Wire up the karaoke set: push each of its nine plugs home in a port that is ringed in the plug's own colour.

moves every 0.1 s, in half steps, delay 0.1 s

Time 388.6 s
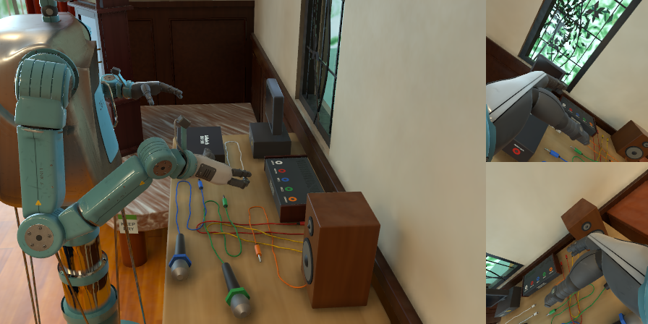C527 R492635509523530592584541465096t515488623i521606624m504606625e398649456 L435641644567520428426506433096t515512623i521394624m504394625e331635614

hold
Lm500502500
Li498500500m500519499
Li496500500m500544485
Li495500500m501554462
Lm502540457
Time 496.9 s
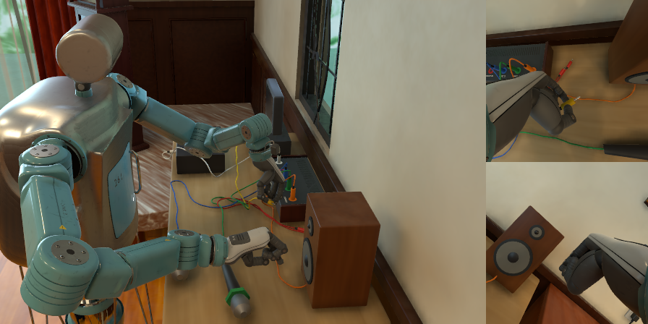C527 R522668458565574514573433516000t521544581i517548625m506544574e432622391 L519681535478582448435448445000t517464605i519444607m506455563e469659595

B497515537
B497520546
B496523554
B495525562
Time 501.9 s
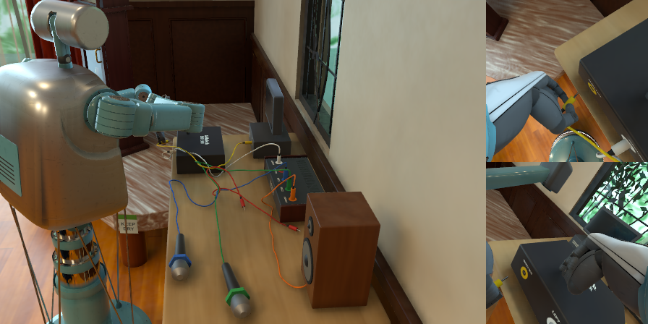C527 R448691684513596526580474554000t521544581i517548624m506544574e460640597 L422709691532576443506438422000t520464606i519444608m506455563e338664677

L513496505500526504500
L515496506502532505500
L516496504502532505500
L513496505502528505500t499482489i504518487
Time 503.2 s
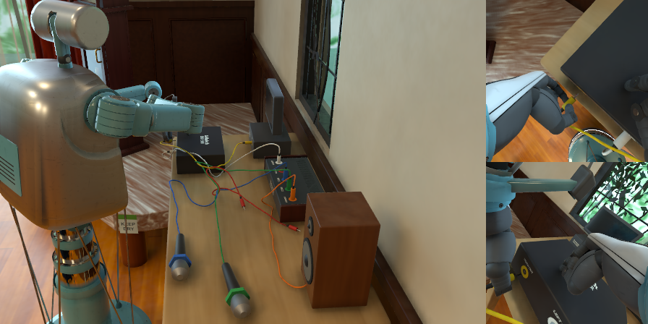C527 R448693684513596526580474554000t521544581i517547624m506544574e459642596 L426708692515577439493439421000t519464606i519444608m506454563e347660679

R493526501 L512500502
R491530500 L512502502
R494532499 L509502505
hold
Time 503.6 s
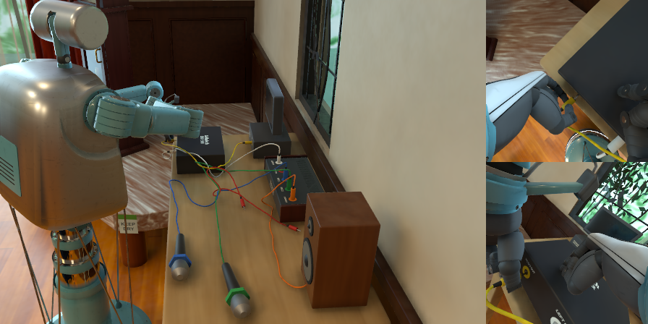C527 R447693685514595528580472553000t521544581i517549625m506544574e458644596 L428707692516578439493439421000t518464606i519444608m506454563e349660678

L505500503
hold
Ri500497499
L506500501t503480488i505520484
Ri501496499 L512500502
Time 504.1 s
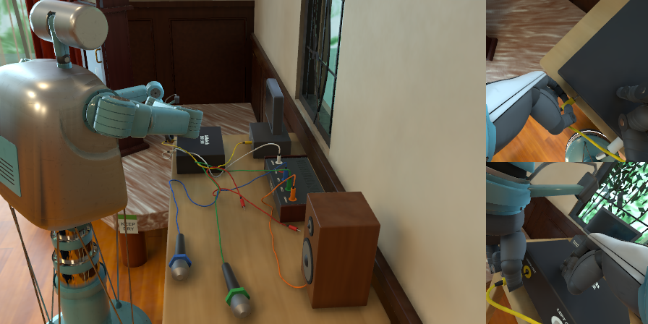C527 R447693685515595528580472553000t521544581i517550625m506544574e458644596 L428708692516578439493439421000t517464606i519444608m506454563e349660678

L517498502
L521496502
L525494500499500497500
L528492499
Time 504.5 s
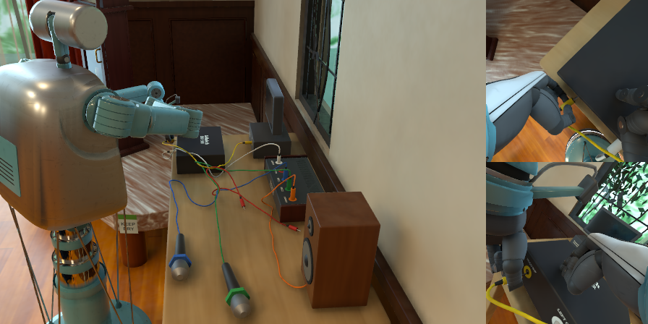C527 R447693685515595528580472553000t521544581i517549625m506544574e458644596 L429708693515578439494439421000t516464605i519444608m506454563e351660678

Ri500496499 L530492498t506480487i505520485
L531492497
Ri501495498 L532490495
L532490495
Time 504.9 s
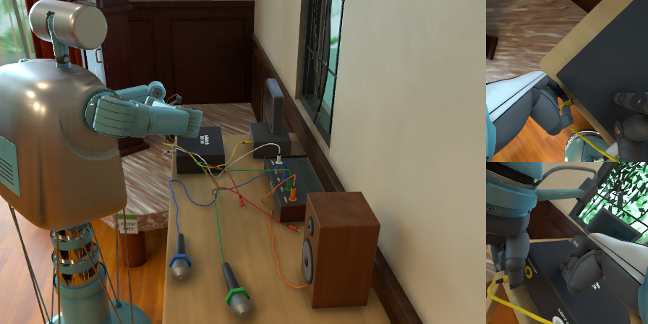C527 R446693685515595528580472553000t521544581i517550625m506544574e458644596 L430708693516578439495439421000t513463605i519444608m506454563e352660678

R502530496i501494498 L525492495
R504524497 L506500501
R508514498i501494498 L491506504
R514500496
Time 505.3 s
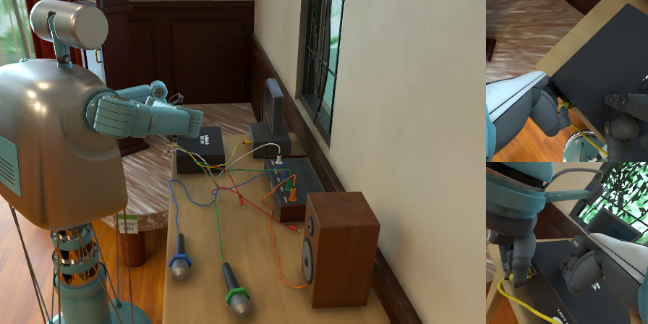C527 R447693685514595528580472553000t521544581i517549625m506544574e458644596 L432707692517577439493439421000t508463604i519446607m506454563e353659678

R514490496
R507488499i500498499
Ri499501500
hold
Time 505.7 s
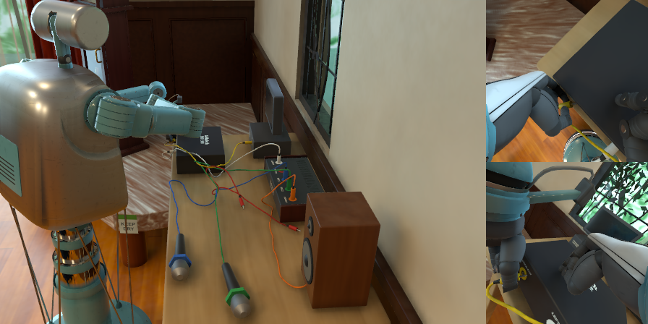C527 R449692684513596527580474553000t521544580i518544623m506544574e460643595 L431708693516577439493439421000t510463604i519446608m506454563e352660678

Ri499504501
hold
hold
Ri500502501
R502502501
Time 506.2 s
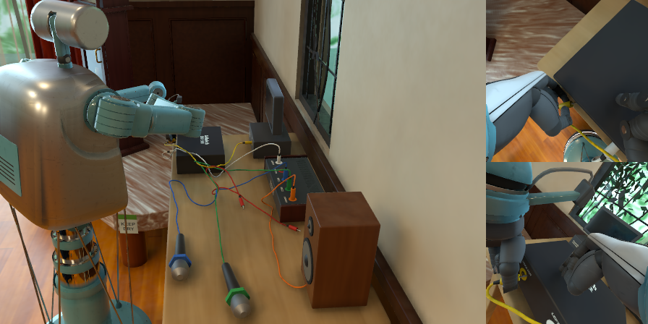C527 R448691685513596527580474553000t521544580i518545624m506544574e459643595 L431708693516577439493439421000t511463604i519446608m506454563e352660678

hold
Ri500501500
hold
hold
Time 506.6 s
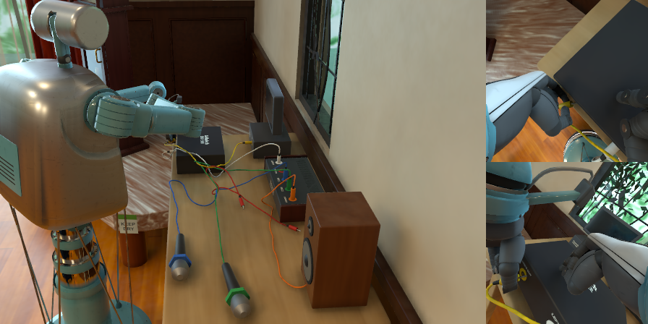C527 R449692685513596527580474554000t521544581i518547624m506544574e459643595 L431708693516577439493439421000t511463604i519446608m506454563e352660678

R499510502
R497518501
R494522499
R492520498
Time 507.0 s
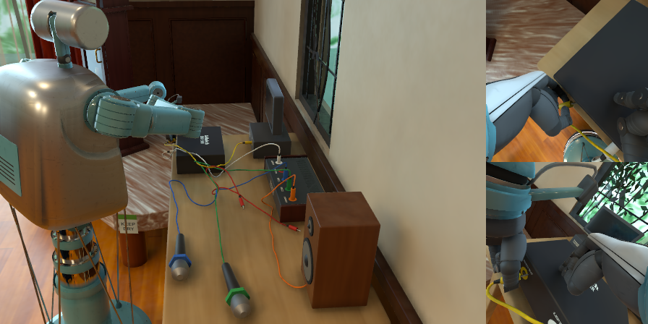C527 R448693685513595527580474553000t521544580i518545624m506544574e459644595 L431708693516577439493439421000t511463604i519446608m506454563e352660678

R491526500i499502501 L506498501
R491530500i499502501 L513498500
Ri499502501 L519498499
L524498497
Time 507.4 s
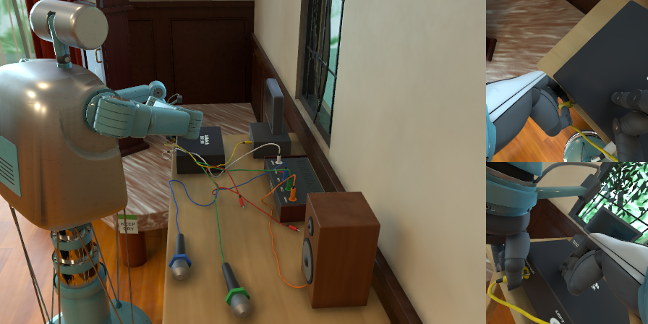C527 R448693685514595528580472553000t521544581i517548625m506544574e458644596 L431707692516577439493439421000t510463604i519446608m506454563e352659678

R496532503i500499500 L521500500
R496532503496498503500 L516502504
R497532501i500498499 L512500507
Ri500496499
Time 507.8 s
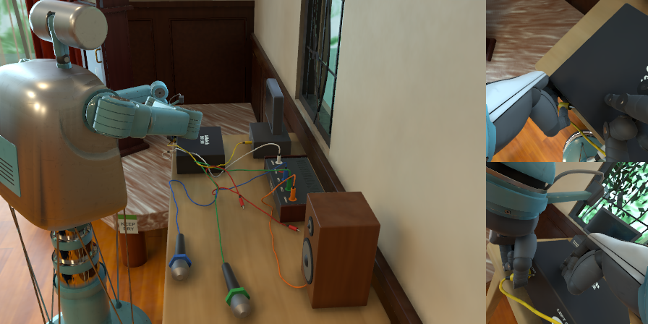C527 R447693685515595528580472553000t521544581i517551625m506544574e458645596 L433707692517577439493439421000t507462604i519447607m506454563e354659677

Ri500497499 L511498506
L512496504
Ri501496499
L510498503
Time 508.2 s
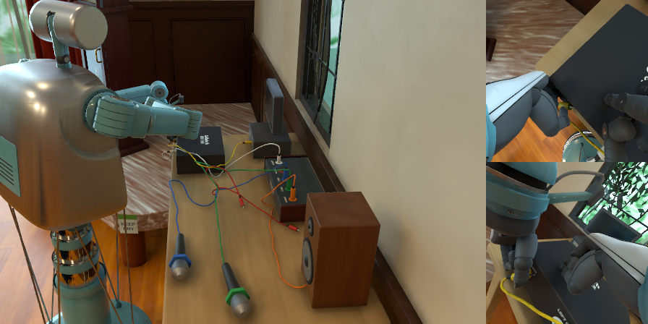C527 R447693685515595528580471553000t521544581i517551626m506544574e458645596 L433707692517577439494439421000t507462604i519447607m506454563e354659677

R504526500i501495498 L499502506
R507518499i501493498 L487504507
R510504499 L487506507
R510492499i501494498e510486499
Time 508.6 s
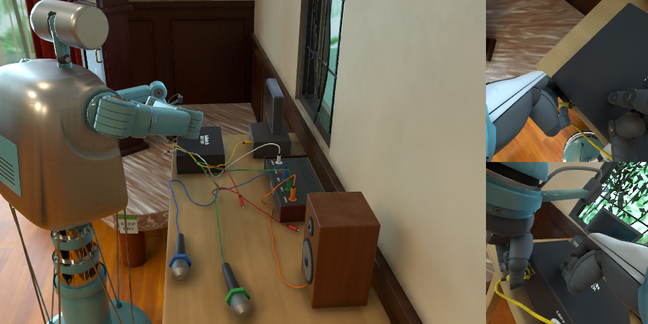C527 R447693685514595528580472554000t521544581i517548625m506544574e458644596 L431707693517577439493439421000t509463604i519446608m506454563e352660678

R508490498 Lt512483491i504515489m500500499
R504492500i500501500 Lt511484491i503515489
Ri500502501 Lt511482489i504517487
L502500501t511480487i505519485
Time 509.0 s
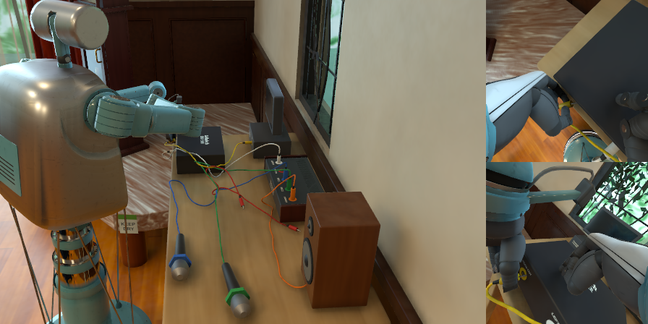C527 R449692685513595527580474554000t521544580i518545624m506544574e459643595 L431708693516577439493439421000t511463605i519445608m506454562e352660678

Lm500500501
R500504500i499502501
R497512501
R496520500
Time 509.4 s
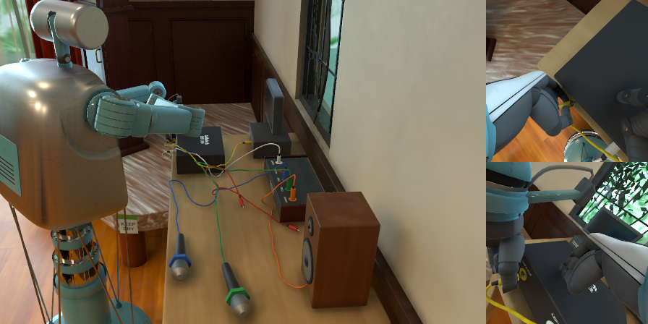C527 R448692685513595527580474554000t521544581i517547624m506544574e459643596 L430708693516577439493439421000t512463605i519445608m506455563e351660678

R494520499
R492522498 L506500501
R492528498i500499500 L513500500
R491532500 L521496500
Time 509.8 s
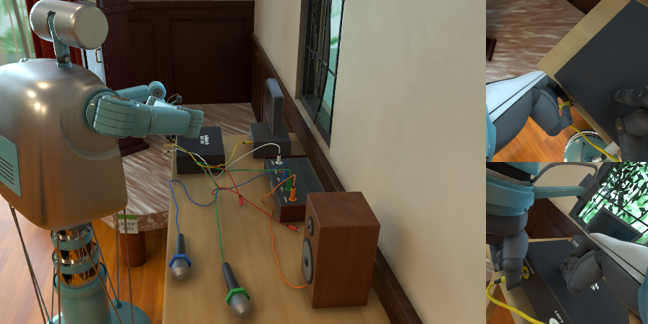C527 R448693685514595528580472553000t521544581i517549625m506544574e458644596 L430707693516577439493439421000t512463605i519445608m506455563e352660678

L527494501
L529492502
L522494501
L517496498
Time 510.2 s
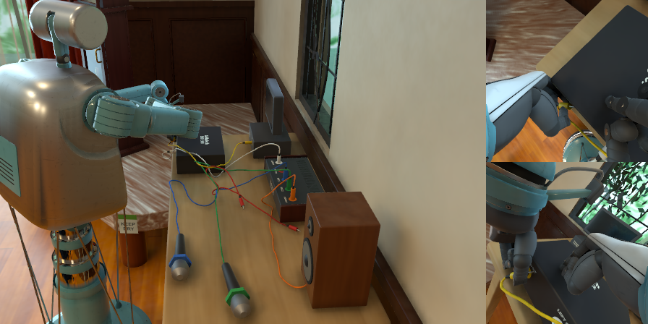C527 R447693685515595528580472553000t521544581i517550625m506544574e458644596 L433707693516577439493439421000t507462604i519447607m506455563e354659677

hold
Ri501496499 L517498498
L517500498
L516500500
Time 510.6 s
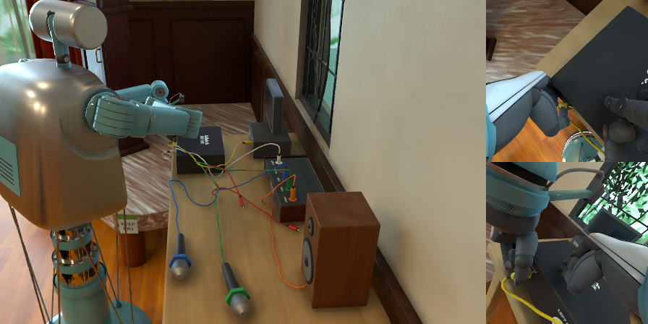C527 R447693685515595528580471553000t521544581i517550625m506544574e458644596 L433707693517577439494439421000t507462604i519447607m506455563e355659677

R501532498i501495498
R501530498 L509502500
R504524497i501494498 L495504502
R508516498i500496499 L486508501
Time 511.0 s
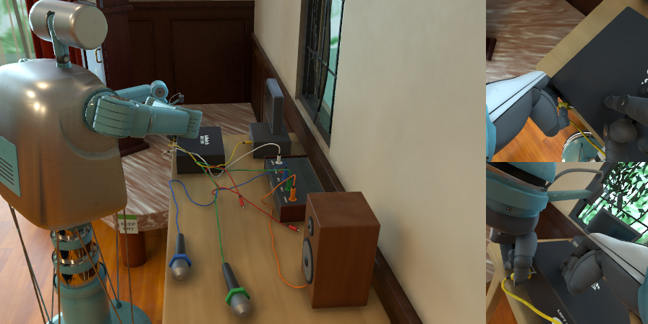C527 R447693685515595528580472553000t521544581i517549625m506544574e458644596 L433707693518577439493439421000t507462604i519447607m506455563e353659678

R512500499i500496499 L487508502
R513490498i500496498
Lt512482489i504516487
Ri500502501 Lt512480487i505518485
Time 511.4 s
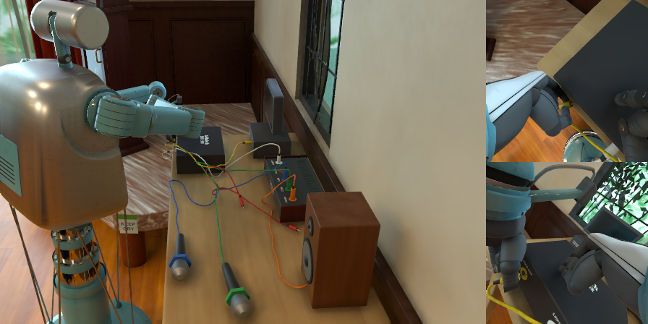C527 R449692685513595527580474554000t521544581i518544623m506544574e459643595 L431708693516577439493439421000t511463605i519445608m506454563e352660678

R500500500i499504502
hold
hold
R500506500
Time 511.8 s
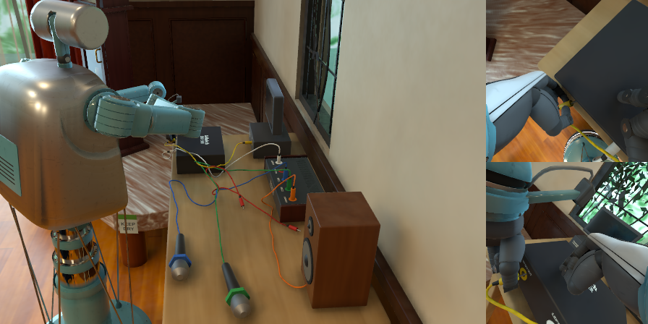C527 R448692685513595527580474554000t521544581i517548625m506544574e459643595 L430708693516577439493439421000t512463605i519445608m506454563e351660678

R498516499
R496520500
R493520501
R493524501 L510500499
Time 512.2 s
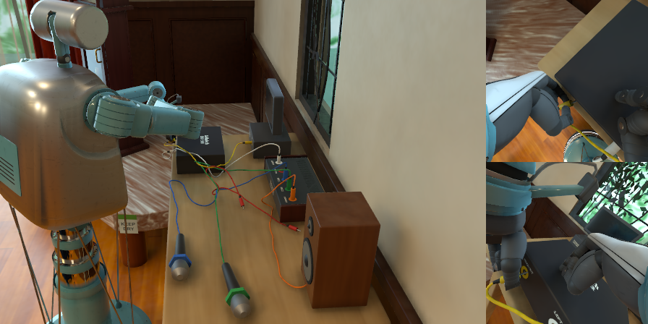C527 R448693685514595527580473553000t521544581i517548625m506544574e459644595 L430707693516577439493439421000t512463605i519445608m506454563e351660678

R491530500e492506502 L519498499
R494532499 L528496499
L534494496
L536494497t509480488i505519485
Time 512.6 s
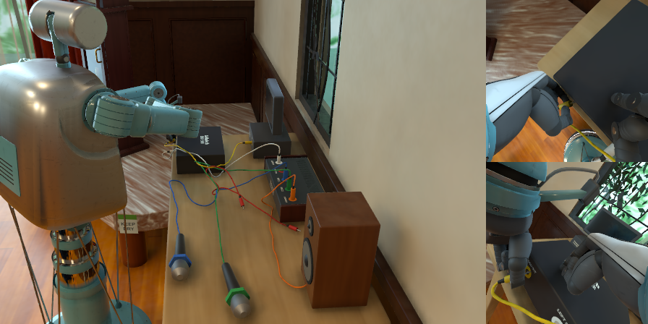C527 R447693685515595528580472553000t521544581i517551625m506544574e458644596 L432707692516577439493439421000t509463604i519445608m506454563e354659677

Ri501496499 L527496501
L520498504
Ri501495498
L519496503
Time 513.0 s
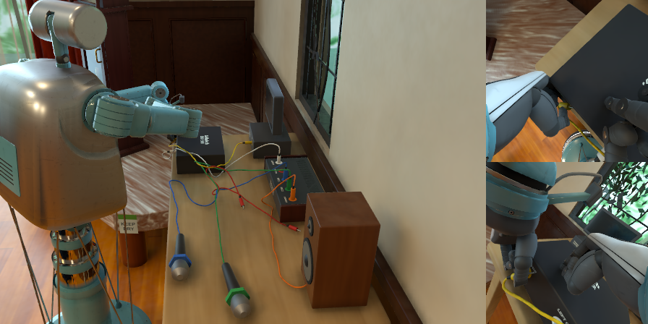C527 R447693685515595528580471553000t521544581i517551625m506544574e458644596 L433707692517577439495439421000t506462603i519447607m506454563e355659677

Ri501494498 L520494502
Ri501495498
Ri501494498
R503528499i501492497 L505498503
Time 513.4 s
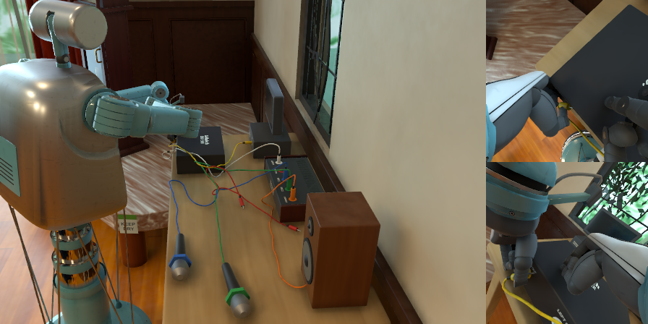C527 R447693685515595528580471553000t521544581i517551625m506544574e458644596 L433707692518577439495439421000t506462603i519447607m506454563e355659677

R504522500 L489502503e481498510
R507510499 L485504503
R510496499i501495498 L487502502
R509490496i501495499 L495500502t511483491i504516488m500500499
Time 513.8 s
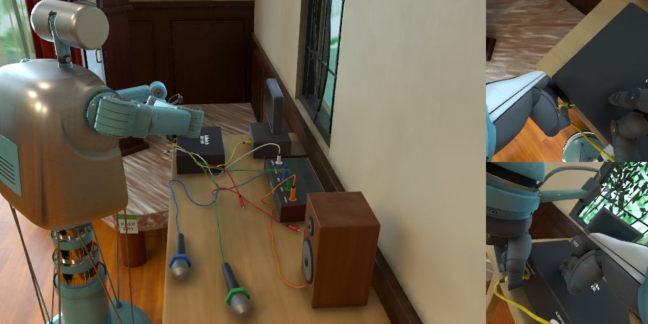C527 R448693685514595527580473554000t521544581i517546624m506544574e458644596 L432708693517577439493439421000t509463604i519446608m506454563e352659678

R505490498i500498500 Lt509487493i503513490
Ri499503501 Lt508491496i502510493m500500498
L500502500t507492497i502509494m500500499
Ri499504501 Lt506492496i501510493
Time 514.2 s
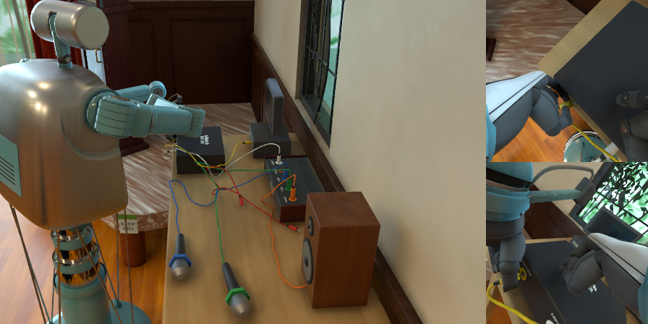C527 R449692685513595527580474554000t521544581i518546624m506544574e459643595 L431708693516577439493439421000t512464605i521445608m506454561e351659678

Lt506489494i500511492m500500501
Ri500500501
Ri500498500 Lt506487493i503514490
Ri500499500 Lt506485492i504516488
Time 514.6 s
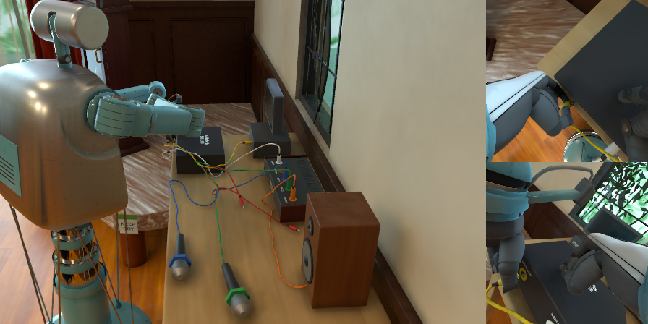C527 R449692685513595527580474554000t521544581i517548625m506544574e459643595 L430707693516577439493439421000t512464605i519445608m506454562e351659678

Lt506483491i504518487
Ri500501500 Lt507481489i505519485
Lt507480488i505520484
Lt507481489
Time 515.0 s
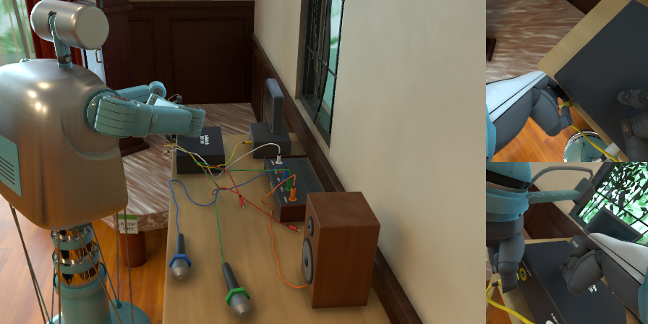C527 R449692685513595527580474554000t521544580i518546624m506544574e459643595 L431708693516577439493439421000t511463604i519445608m506454562e351659678

L496500500t507482490i504519486
Ri500502501 L488500498t507484492i504517488
L479502498t506485492i503516488
L476502498t505489495i503513491m500500499
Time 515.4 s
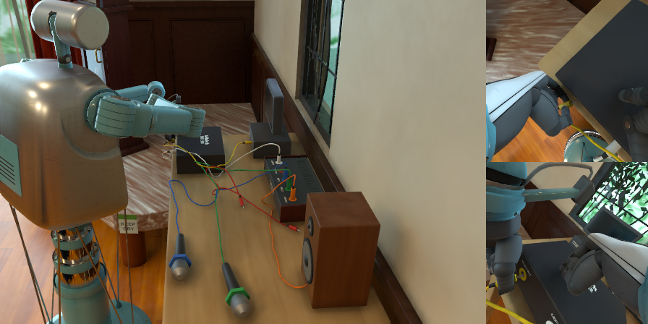C527 R449692685513595527580474554000t521544580i518546624m506544574e459643595 L429707692516577439493439421000t511463605i519445608m506454562e350660679

L476500498t504493497i502509493
L480500498t504494498i502509494
Li501508494m500500501
Lt503493497i499507495
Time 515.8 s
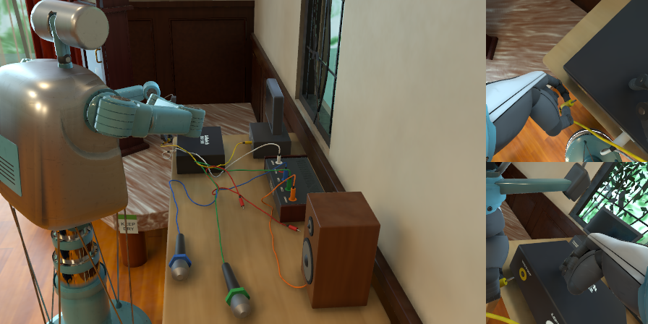C527 R449692685513595527580474554000t521544581i518548625m506544574e459643595 L425707692516577439493439421000t512464605i522445608m506454561e345661679

hold
hold
R500486487502500496500 L498484499
R503470470507500492500 L498466499502500501500
